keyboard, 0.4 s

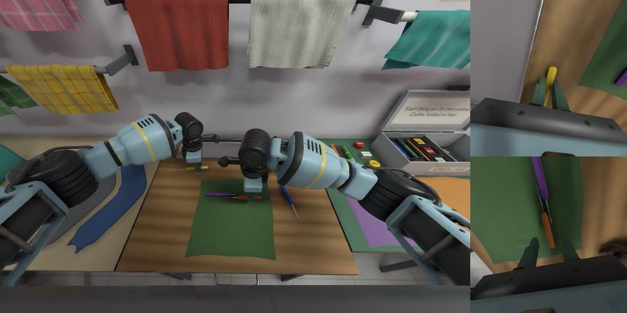R 50 477 269, 1 100 0, 3 0 100, 40. L -148 517 404, -1 100 -1, 10 -1 -99, 14. Base. Head 0 48. Camera 1309, 0 74 67, 100 0 0

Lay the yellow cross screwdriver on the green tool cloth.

R> d30 f1 s1 e7 L> r20 x4
